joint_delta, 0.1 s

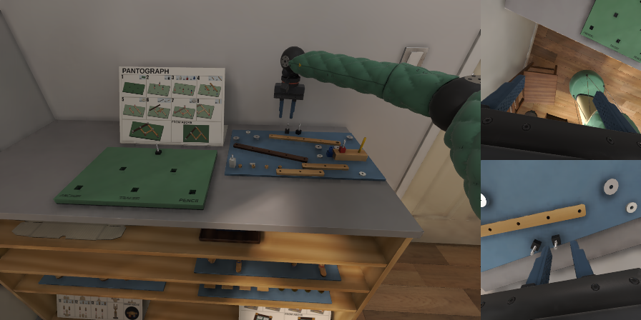R joints 98 35 -96 67 -83 91 -131, 984 -291 97, 0 0 -100, 30 95 0, 31. L joints 169 67 -134 101 121 -116 30, 548 542 485, 0 0 -100, 0 -100 0, 110. Torso joints 538. Base. Head -6 34. Camera 149 -8 465, 82 -9 -57, -11 -99 0

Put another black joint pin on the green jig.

R493503497488493496488500 B500500500
